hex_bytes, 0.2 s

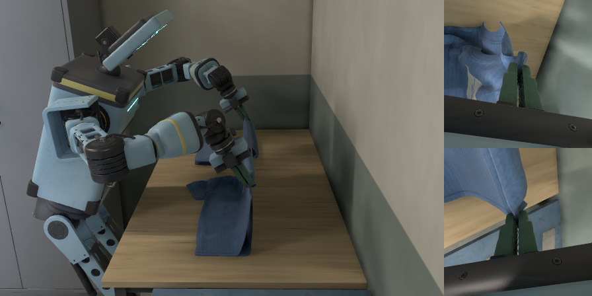R 57 573 1278, 50 87 -2, 86 -50 -6, 4. L 85 568 1879, 51 86 -3, 86 -51 -4, 5. Base. Camera 831, -1 34 94, 100 3 0

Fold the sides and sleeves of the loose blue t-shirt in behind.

800800800800800800FFF800800800800800800FFF800800800
